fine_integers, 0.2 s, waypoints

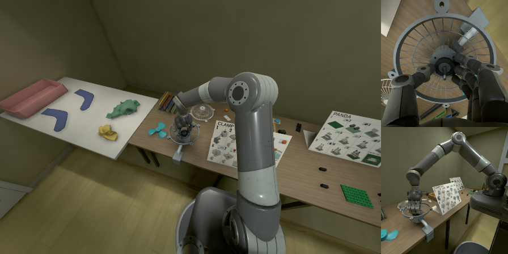R 489 390 120, 0 0 -100, -64 77 0, 44, tips 0 -34 176, 30 31 178, 0 33 178, -30 31 178. Base. Camera 11 181 851, 58 20 -79, 32 -95 0
48884,39021,11958,-10669,29542,6,4422,0,-3419,17610,3034,3059,17803,0,3333,17845,-3034,3062,17827,0,0,0

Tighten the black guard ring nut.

48872,39065,11979,-3741,31187,10,2592,0,-1558,17029,3034,2259,17604,0,2319,17545,-3034,2293,17570,-3,1,2
